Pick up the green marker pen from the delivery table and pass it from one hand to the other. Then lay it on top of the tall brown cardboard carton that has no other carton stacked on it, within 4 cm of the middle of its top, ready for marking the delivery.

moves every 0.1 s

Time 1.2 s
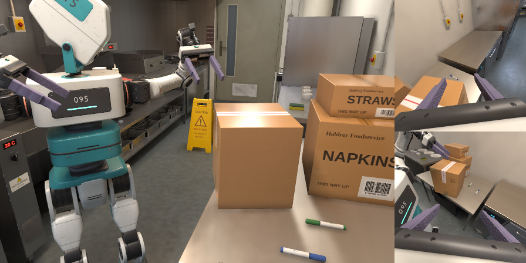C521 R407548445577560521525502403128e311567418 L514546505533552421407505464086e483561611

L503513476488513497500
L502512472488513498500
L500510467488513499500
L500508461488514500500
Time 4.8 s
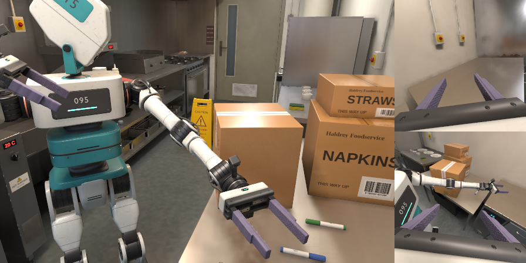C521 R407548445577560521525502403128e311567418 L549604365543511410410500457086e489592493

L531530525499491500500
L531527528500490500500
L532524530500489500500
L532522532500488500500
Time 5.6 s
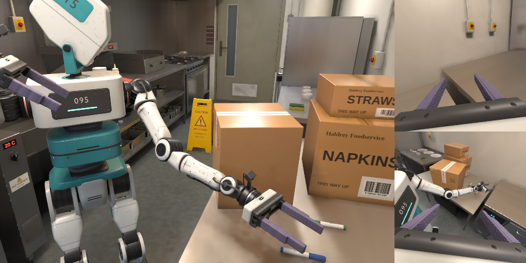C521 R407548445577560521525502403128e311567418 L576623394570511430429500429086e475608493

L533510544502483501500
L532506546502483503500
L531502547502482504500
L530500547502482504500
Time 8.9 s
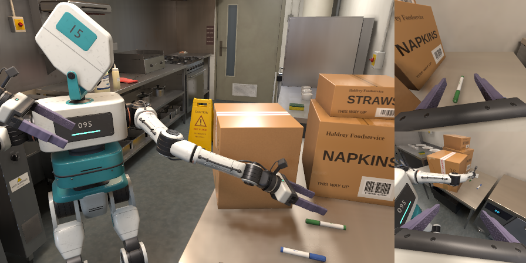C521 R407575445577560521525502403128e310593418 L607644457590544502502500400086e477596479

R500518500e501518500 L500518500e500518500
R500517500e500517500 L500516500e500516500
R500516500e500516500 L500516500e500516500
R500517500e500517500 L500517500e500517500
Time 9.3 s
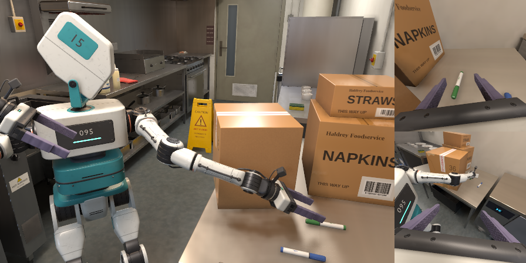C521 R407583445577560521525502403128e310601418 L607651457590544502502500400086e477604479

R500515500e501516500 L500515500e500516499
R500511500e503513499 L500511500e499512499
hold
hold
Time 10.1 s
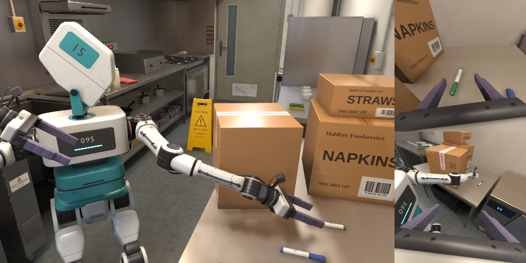C521 R407587445577560521525502403128e311606418 L607656457590544502502500400086e477609479

L507512506500501500500e507513504
L510518507e507518508
L511519507500502499500e509520509
L509517505e508517509
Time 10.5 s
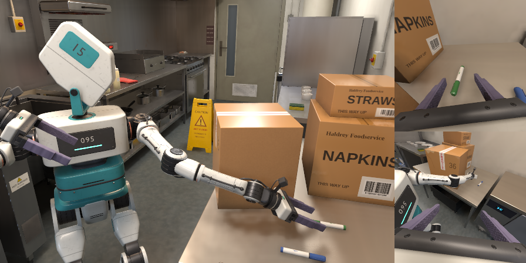C521 R407587445577560521525502403128e311606418 L611662460590544501501500400086e480615482

L506515502e507513508
L504510500
L502508501
hold
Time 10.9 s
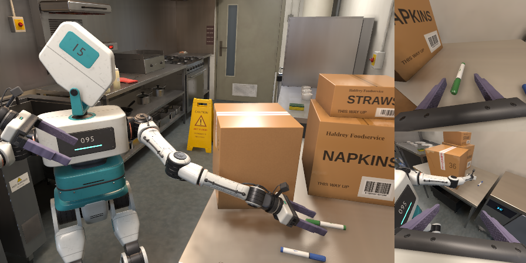C521 R407587445577560521525502403128e311606418 L613667461590543500500500400086e483620485

hold
hold
L501500500500500500460
L501500500500500500460
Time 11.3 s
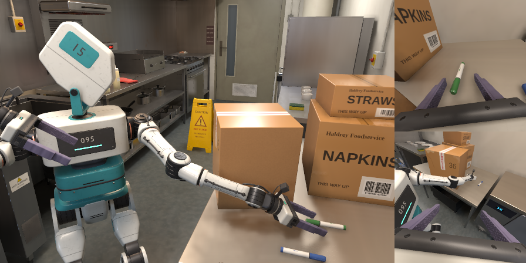C521 R407587445577560521525502403128e311606418 L613667460590543500500500400086e483620485

L500501500500500500460
hold
L500500500500500500460
L500500500500500500460
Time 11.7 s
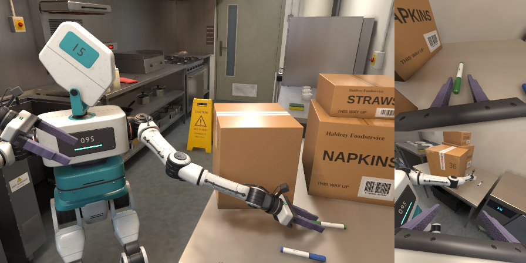C521 R407587445577560521525502403128e311606418 L613668460590543500500500400046e483620485

L500500500500500500460
L500500500500500500460
L500500500500500500460
L500500500500500500477
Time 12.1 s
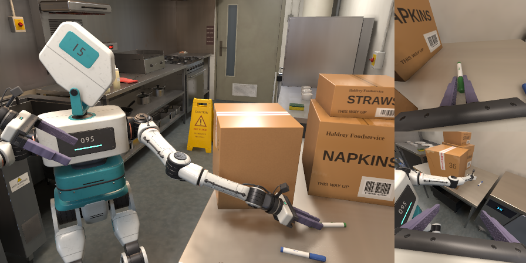C521 R407587445577560521525502403128e311606418 L613667460590543500500500400019e483620485

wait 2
L499497500
L498492500
L496485500
L493477499
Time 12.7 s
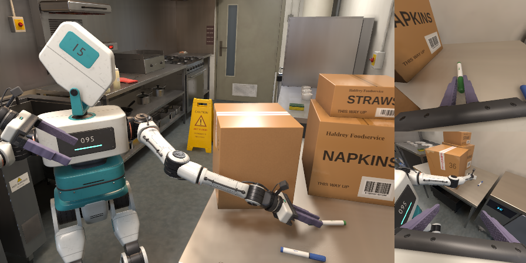C521 R407587445577560521525502403128e311606418 L612664461590543500500500400019e482617483

L492475500
L493479500
L496486500
L498494500
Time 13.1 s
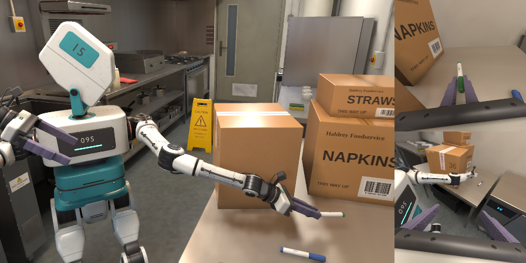C521 R407587445577560521525502403128e311606418 L609655460590543500500500400019e478609479

hold
hold
hold
R500498500 L500498500
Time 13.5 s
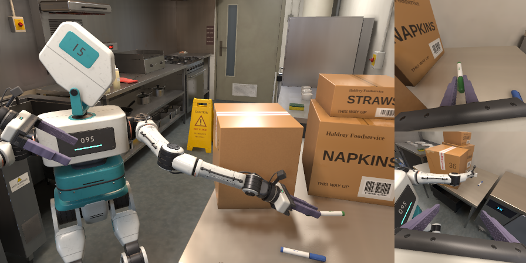C521 R407587445577560521525502403128e311606418 L609655460590543500500500400019e477609479

R500494500e500494500 L500494500e501494500
R500488500e500487500 L500487500e501487500
R500481500e500481500 L500481500e501481500
R500476500e502477499 L500476500e500477500
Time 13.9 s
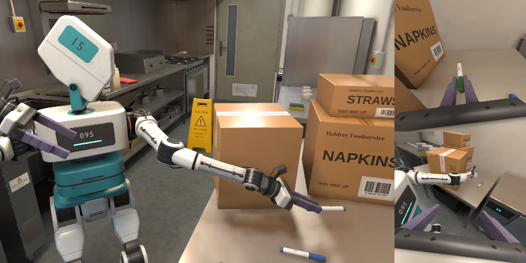C521 R407580445577560521525502403128e311601418 L609648460590543500500500400019e477603479

R500473500e502475499 L500473500e500474500
R500475500e501476500 L500475500e500475500
R500477500e500477500 L500477500e500477500
R500479500e500478500 L500478500e500478500
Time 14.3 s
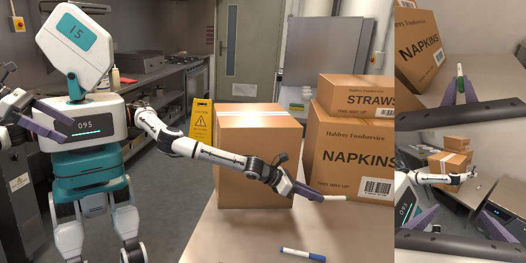C521 R407569445577560521525502403128e312590417 L609637460590543500500500400019e477592479

R500478500e500478500 L500477500e500478500
R500479500e499478500 L500478500e500479500
R500480500e499480500 L500481500e501481500
R500480500e500480500 L500481500e500480500
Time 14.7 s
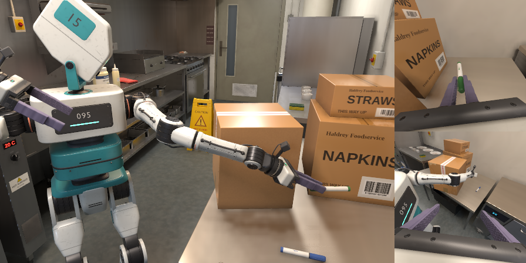C521 R407560445577560521525502403128e311581417 L609628460590543500500500400019e477583479

R500480500e500481500 L500480500e500480500
R500479500e500480500 L500479500e500479500
R500481500e499481500 L500481500e500481500
R500486500e499485500 L500485500e501486500
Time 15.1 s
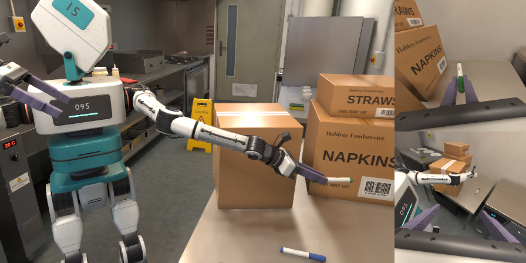C521 R407552445577560521525502403128e311572417 L609620460590543500500500400019e477574479

R500492500e497490500 L500492501e500490501
hold
hold
hold
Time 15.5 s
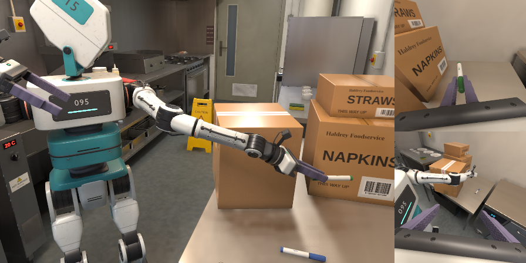C521 R407551445577560521525502403128e311569418 L609619461590543500500500400019e477572479

hold
hold
L499502490500502498500
L497504479500505496500
L495507467500509493500
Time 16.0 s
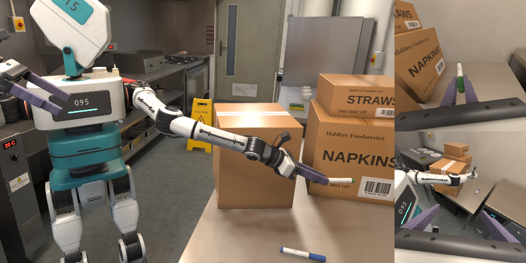C521 R407551445577560521525502403128e311569418 L609619456591541497497500400019e477575479

L494508458499512492500
L491509451499514491500
L488508448498516490500
L485507447497517491500
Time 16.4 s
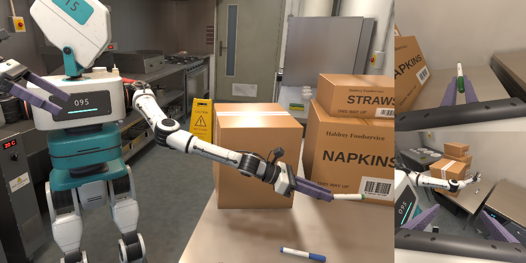C521 R407551445577560521525502403128e311569418 L605623436593528478477500403019e475587481

L483506449497518492500
L480504452498518494500
L477503454498518495500
L475500456497519495500
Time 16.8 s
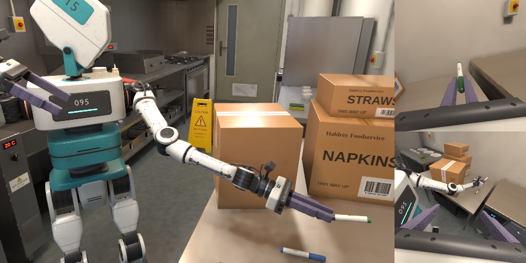C521 R407551445577560521525502403128e311569418 L597625417588520456455500411019e475596484

L473498459497519496500
L471494462498519497500
L467491464498519498500
L465489468499519499500
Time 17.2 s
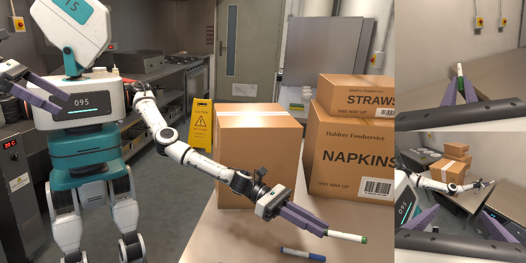C521 R407551445577560521525502403128e311569418 L583623398570513430429500429019e474595483

L463487471500519500500
L460484475501519501500e489501494
L458481478501519501500e488507497
L456477482501519501500e489510499
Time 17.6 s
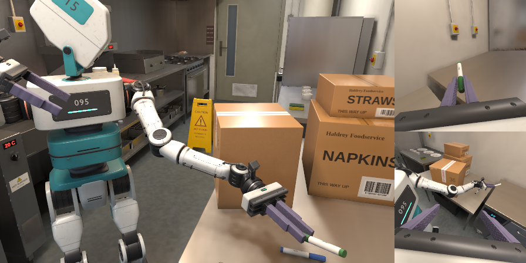C521 R407551445577560521525502403128e311569418 L568617387550514415414500449019e469596481

R500500500500500500460 L455474485502519501500e492510501
R501498498500500499460 L453471488502520501500e495509503
R503497496500500498460 L452470491503519501500e499509504
R506496494501500496500 L452468495504519501500e504509506
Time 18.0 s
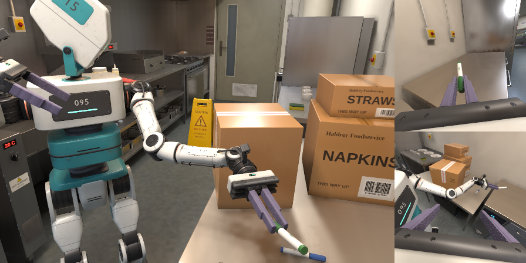C521 R407550444578559521525501403115e311570418 L546604381521519404402500478019e466600481

R507494493501500495460 L451466498504519500500e509506507
R508493492501500494460 L452465501504519500500e514503508
R510493491502500494460 L453464504504519500500e519498508
R511494491502500494460 L454464507504520500500e523493508
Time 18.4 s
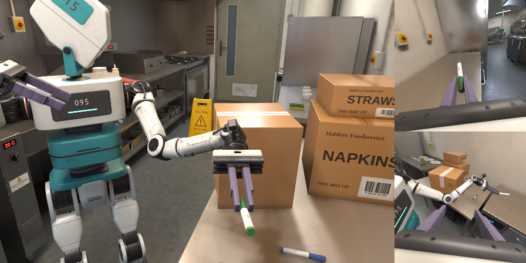C521 R411547441582552522525502403088e312573418 L525590381495527404400501505019e470601484

R511494491501500493460 L455464509505520500500e525487507
R510494492501500493477 L457464512505519499500
R511494493502500493500 L459465514504519499500
R512495493502501494500 L461465516504520499500
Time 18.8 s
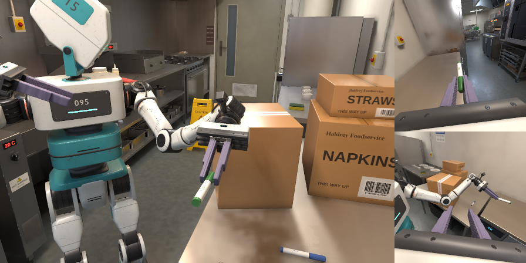C521 R416545437587543524526501403048e313576418 L505575386470535411405500532019e478594485

R512495494501501494500 L463466519504520499500
R512495495501500493500 L465468522503519498500e514472499
R512496495501500493500 L468470523503519498500e515473503
R513497496501500494500 L471473526503519498500e516472504
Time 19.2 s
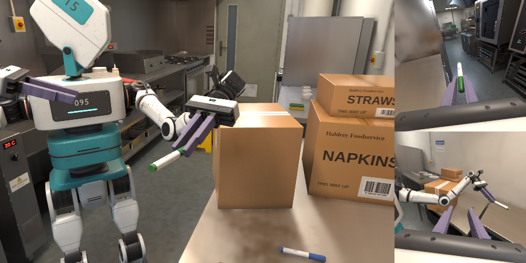C521 R421543435591534524525501403046e315580418 L490562395447541426418500558019e483582484

R513497496502500494500 L473475528502520498500e515473506
R513497496502500493500 L475478532501520499500e515478508
R513497497501500493500 L477480536501519500500e514483509
R514497497501501493500 L479482541500519500500e513489510
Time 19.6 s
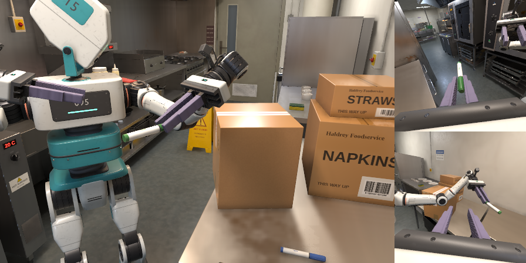C521 R427542433594525525526501403046e318585418 L479552409430545445438500578019e489573487

R514498498502501493500 L480484544500520500500e517492514
R513499499502500494500e508511502 L482487545500519501500e521494520
R513498499501500495500 L484488544500517502500e520496521
R511498500500500495500 L486489540499515502500e518497521
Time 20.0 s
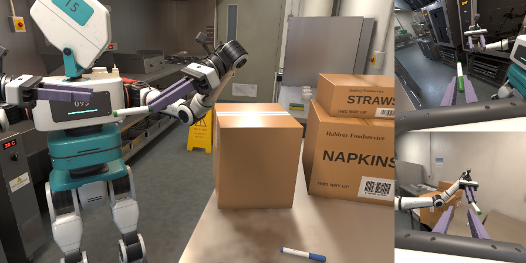C521 R433540432596515525525500403046e322589419 L471546428418545465461500592019e497570495

R508501499501500496500 L489493533499512502500e514499516
R506500499501500497500 L492494523500509502500e508500512
R505500500 L494496517500506501500e505500507
L497498509e503500504
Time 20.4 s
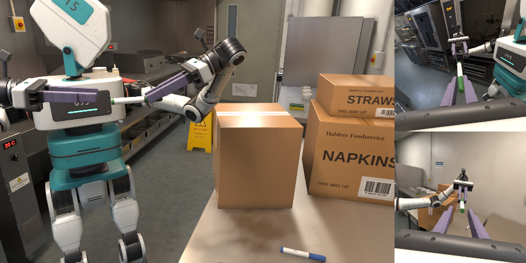C521 R436541432596511525526500403046e324591419 L467544439413543477474500597019e502570500

hold
L500500500
hold
hold
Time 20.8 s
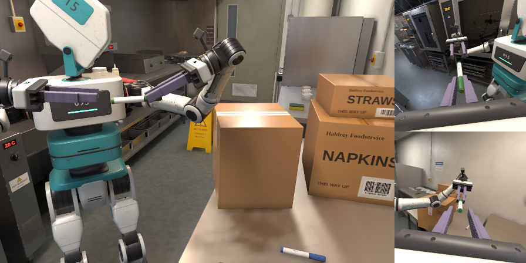C521 R436541432596511525526500403046e324591419 L467544440413543477474500597019e502570501

R505501501
R511503502
R517504504
R520505505
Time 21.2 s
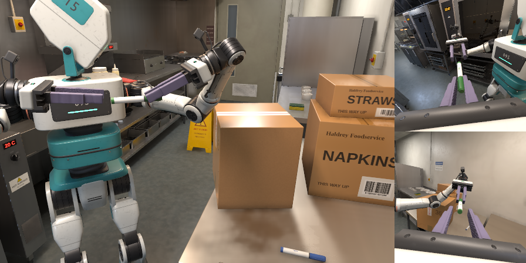C521 R440542433596511525526500403046e327591419 L467544440413543477474500597019e502570501

R518505505
R513504503
R509502502
R506501501
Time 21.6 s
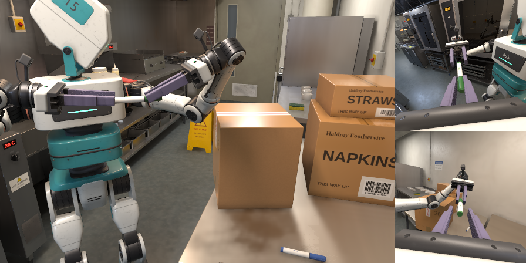C521 R447543435596511525526500403046e331591419 L467544440413543477474500597019e502570501

R503501501
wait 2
R500500500500500500460
R500500500500500500460
R500500500500500500460
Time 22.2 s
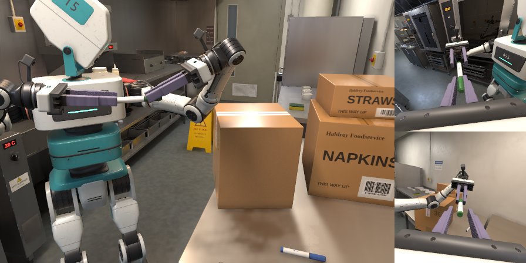C521 R448544435596511525526500403046e332592419 L467544440413543477474500597019e502570501

hold
hold
R500500500500500500469
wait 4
L500500500500500500527
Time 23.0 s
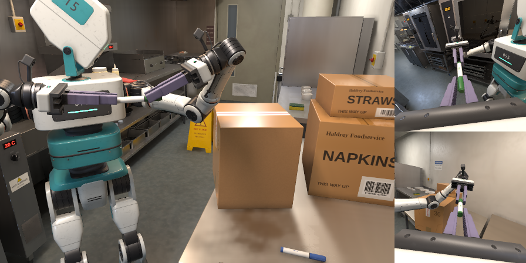C521 R448544435596511525525500403015e332592419 L467544440413543477475500597019e502570501

hold
hold
hold
hold
